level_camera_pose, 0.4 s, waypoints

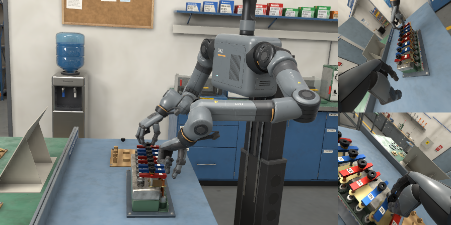R -63 540 1689, 0 100 1, -94 0 -34, 23, tips 16 27 123, 25 66 124, 6 66 125, -13 42 57. L 30 502 1264, -13 98 -11, 66 0 -75, 13, tips 16 -26 123, 25 -67 125, 6 -43 74, -13 -40 67. Base. Camera 719, 1 23 97, 100 -5 0
R484635672500600501406500466023t500500500i500500500m500500500r500500500 L508626566487598489566500425013t500500500i500500500m500500500r500500500 B500500500

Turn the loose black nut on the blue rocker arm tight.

R484635672500600501459501409025i500501500m500502500r500499504
